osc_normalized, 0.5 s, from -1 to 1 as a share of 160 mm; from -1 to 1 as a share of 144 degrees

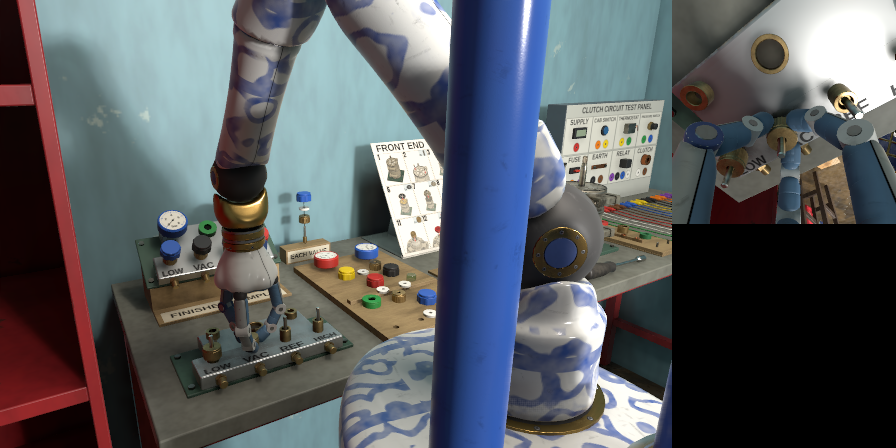R 355 249 33, 1 -1 -100, -80 -60 0, 19, tips 0 -19 146, 16 2 144, -12 14 145. Base. Camera -306 328 407, 91 -30 -29, -31 -95 -1

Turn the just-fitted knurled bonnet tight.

[0.001, -0.001, 0.000, 0.001, 0.001, -0.007, 0.68, -0.006, -0.144, 0.068, 0.171, -0.009, 0.084, -0.113, 0.191, 0.107, 0.000, 0.000, 0.000]
